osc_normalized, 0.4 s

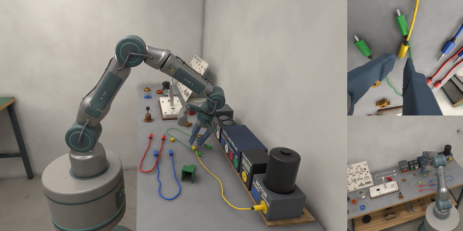R 497 79 37, -33 19 -92, -94 -14 31, 21. Base. Camera 425 -893 586, -2 92 -40, 100 2 0

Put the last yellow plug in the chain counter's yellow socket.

[-0.010, -0.090, -0.107, 0.000, 0.000, 0.000, 0.53, 0.000, 0.000, 0.000]
